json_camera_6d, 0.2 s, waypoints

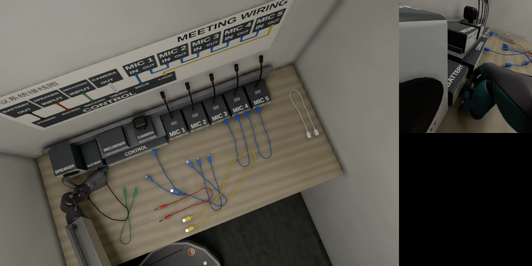R -485 181 1383, -19 -25 95, 90 -42 7, 0, tips 14 40 103, 19 58 103, 7 32 72, -8 28 68, -16 29 61. Base. Camera 1404, 0 -18 -98
{"arm": {"position": [-0.485, 0.181, 1.383], "rotation": [-0.383, -0.872, -0.306, 0.905, -0.421, 0.069], "gripper": 0.000, "thumb": [0.014, 0.040, 0.103], "index": [0.019, 0.058, 0.103], "middle": [0.007, 0.032, 0.072], "ring": [-0.008, 0.028, 0.068], "little": [-0.016, 0.029, 0.061]}, "base": [0.000, 0.000, 0.000]}

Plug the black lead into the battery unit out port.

{"arm": {"position": [-0.486, 0.175, 1.384], "rotation": [-0.384, -0.872, -0.303, 0.904, -0.423, 0.070], "gripper": 0.000, "thumb": [0.021, 0.059, 0.089], "index": [0.022, 0.042, 0.091], "middle": [0.007, 0.031, 0.072], "ring": [-0.008, 0.028, 0.065], "little": [-0.015, 0.030, 0.064]}, "base": [0.000, 0.000, 0.000]}
